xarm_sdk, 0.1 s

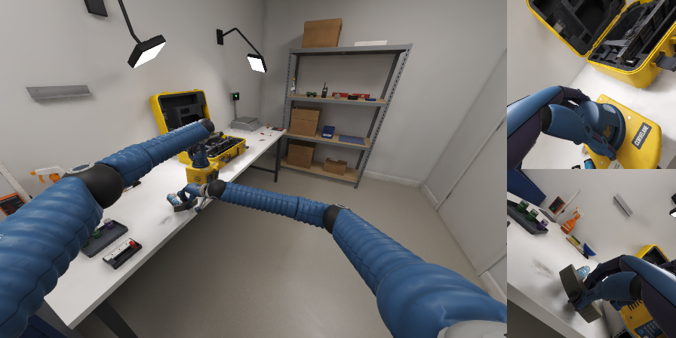R 819 52 61, 35 32 -88, 65 60 47, 22, tips 15 23 145, 23 61 142, 7 58 141, -10 36 57. L 1016 -40 188, 1 0 -100, -84 -54 -1, 84, tips 14 3 145, 23 -96 143, 5 -96 142, -11 -90 137. Camera 104 -32 625, 82 -29 -49, -33 -94 1
right.set_servo_cartesian([819.5, 52.2, 61.3, 151.8, 0.1, 132.7])
right.set_gripper_position(160)
right.move_thumb(14.8, 22.6, 144.8)
right.move_index(22.5, 61.3, 142.4)
right.move_middle(7.2, 57.7, 141.3)
right.move_ring(-9.6, 36.0, 57.4)
left.set_servo_cartesian([1016.4, -40.0, 187.6, -179.7, -0.3, -57.6])
left.set_gripper_position(615)
left.move_thumb(14.0, 3.3, 144.9)
left.move_index(22.5, -95.6, 142.5)
left.move_middle(5.2, -95.8, 142.4)
left.move_ring(-10.7, -89.7, 136.7)

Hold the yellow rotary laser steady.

right.set_servo_cartesian([815.0, 17.5, 67.6, 151.1, 0.2, 135.2])
right.set_gripper_position(54)
right.move_thumb(18.8, 58.0, 141.5)
right.move_index(20.4, 42.7, 135.2)
right.move_middle(5.0, 43.8, 135.3)
right.move_ring(-9.6, 36.0, 57.3)
left.set_servo_cartesian([1017.2, -39.4, 186.7, -180.2, -0.3, -57.5])
left.set_gripper_position(507)
left.move_thumb(16.9, -26.3, 147.8)
left.move_index(21.2, -74.3, 141.5)
left.move_middle(5.5, -83.5, 141.2)
left.move_ring(-10.6, -89.4, 136.6)
